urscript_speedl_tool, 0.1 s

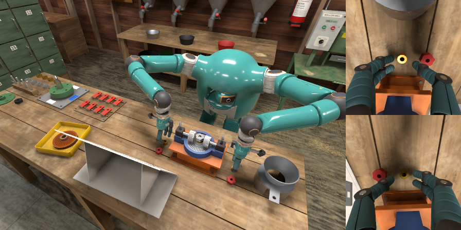R -45 676 607, 0 100 1, 44 -1 90, 38, tips 0 -28 145, 12 27 146, -12 27 146. L 268 676 452, 0 100 0, -45 0 -90, 38, tips 0 28 145, 12 -27 146, -12 -27 146. Base. Camera 726, 0 66 76, 100 1 0

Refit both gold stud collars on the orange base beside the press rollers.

speedl(in_tool([-0.010, -0.004, 0.053, 0.00, 0.00, 0.00]), a=5) # right
rq_move(178) # right
set_thumb([0.000, 0.000, 0.000]) # right
set_index([0.000, 0.000, 0.000]) # right
set_middle([0.000, 0.000, 0.000]) # right
speedl(in_tool([0.000, -0.002, 0.054, 0.00, 0.00, 0.00]), a=5) # left
rq_move(178) # left
set_thumb([0.000, 0.000, 0.000]) # left
set_index([0.000, 0.000, 0.000]) # left
set_middle([0.000, 0.000, 0.000]) # left
set_base([0.000, 0.000, 0.00])
